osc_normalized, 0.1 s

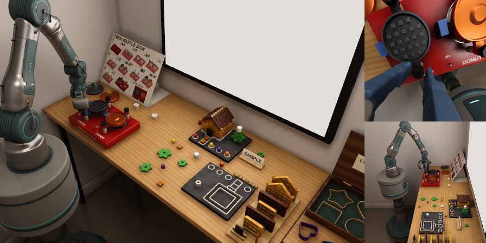R 382 200 103, -1 0 -100, -49 -87 1, 33. Base. Camera -185 -1105 1139, 53 56 -63, 73 -68 0

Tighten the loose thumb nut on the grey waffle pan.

[0.027, -0.003, -0.002, 0.011, -0.007, 0.344, 0.27, 0.000, 0.000, 0.000]
